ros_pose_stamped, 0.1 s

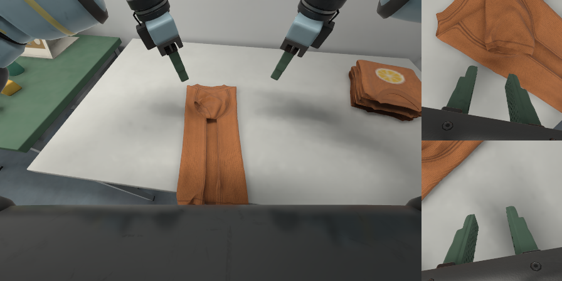R 560 -179 941, 10 8 -99, 87 -50 5, 36. L 554 77 939, 1 -23 -97, -93 -37 8, 36. Base. Head 0 60. Camera 216 0 1167, 50 0 -87, 0 -100 0
right_pose: {position: {x: 0.5599, y: -0.1785, z: 0.9408}, orientation: {x: -0.862, y: -0.502, z: -0.066, w: 0.010}}
right_gripper: {position: 0.0362}
left_pose: {position: {x: 0.5537, y: 0.0769, z: 0.9391}, orientation: {x: 0.824, y: -0.555, z: 0.067, w: 0.093}}
left_gripper: {position: 0.0361}
base: {forward: 0.0000, left: 0.0000, turn_left: 0.000}
head: {pan: 0.000, tilt: 1.051}

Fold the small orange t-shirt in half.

right_pose: {position: {x: 0.5766, y: -0.1589, z: 0.9264}, orientation: {x: -0.840, y: -0.538, z: -0.056, w: 0.036}}
right_gripper: {position: 0.0373}
left_pose: {position: {x: 0.5713, y: 0.0759, z: 0.9247}, orientation: {x: 0.804, y: -0.583, z: 0.058, w: 0.105}}
